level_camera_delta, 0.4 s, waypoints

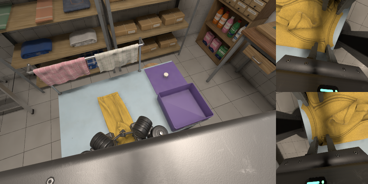R -16 771 135, -17 98 -6, -41 -2 91, 27. L -117 770 92, 17 98 7, 41 0 -91, 27. Base. Head -12 60. Camera 788, 0 87 50, 100 0 0

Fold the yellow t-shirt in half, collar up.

R501502499499500500488 L500502499500499500489 B500500500 E499500
